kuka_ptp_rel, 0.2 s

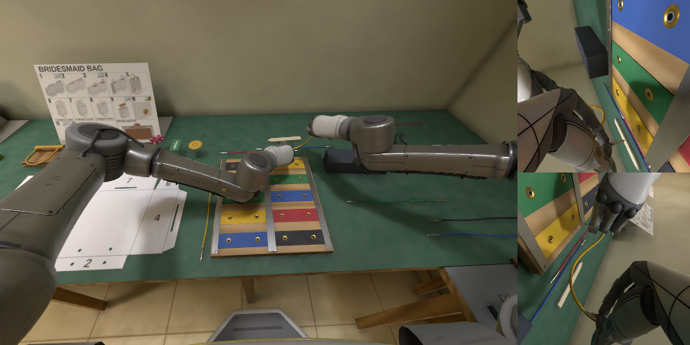R joints 60 73 -83 114 -5 -27 24, 703 -241 132, 82 -20 -53, 24 97 0, 0, tips 18 42 122, 20 58 122, 7 49 68, -11 46 60. L joints 73 31 -98 107 -9 -59 32, 652 -85 74, 87 13 -47, -14 99 0, 0, tips 18 -42 123, 20 -57 124, 7 -49 67, -11 -47 60. Torso joints 661. Base. Head -2 49. Camera 134 -5 557, 66 -3 -75, -4 -100 0

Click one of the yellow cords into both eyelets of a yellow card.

R: PTP_REL {A1 -6.11, A2 -0.71, A3 3.29, A4 0.32, A5 -6.67, A6 -0.67, A7 1.44}
L: PTP_REL {A1 -1.05, A2 -0.32, A3 -0.38, A4 -0.10, A5 -0.44, A6 -0.04, A7 0.14}
L: GRIP(0.5)
